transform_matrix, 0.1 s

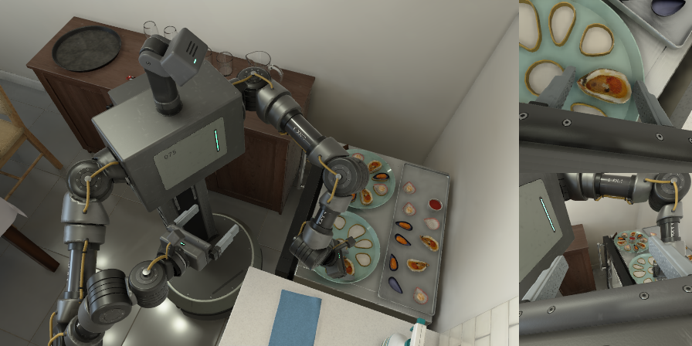R 350 -79 420, -28 93 -24, 93 33 17, 110. L 569 260 1, 33 52 -79, 84 -55 -1, 78. Base. Camera 731 -246 1256, -42 34 -84, 62 78 0
right matrix: -0.238 0.929 -0.284 0.350 0.171 0.328 0.929 -0.079 0.956 0.173 -0.237 0.420; gripper: 0.110
left matrix: 0.434 0.837 0.333 0.569 0.657 -0.547 0.519 0.260 0.616 -0.007 -0.787 0.001; gripper: 0.078
base: 0.000 0.000 0.000

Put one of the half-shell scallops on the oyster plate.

right matrix: -0.239 0.929 -0.284 0.350 0.171 0.328 0.929 -0.080 0.956 0.173 -0.237 0.420
left matrix: 0.486 0.788 0.378 0.577 0.615 -0.616 0.492 0.265 0.621 -0.006 -0.784 0.032
